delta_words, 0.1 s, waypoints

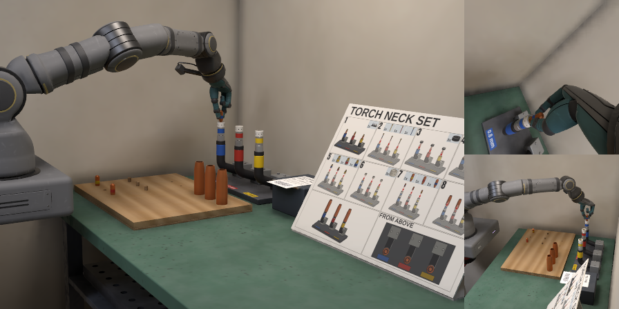R -29 199 1687, 0 100 0, 56 0 83, 1, tips 13 29 104, 13 48 105, 6 37 53. Base. Camera 396, 0 18 98, 100 -1 0

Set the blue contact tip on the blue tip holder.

R down 3 away 1 ccw 1 close 1t502511496i502490496m500501499 B500500500
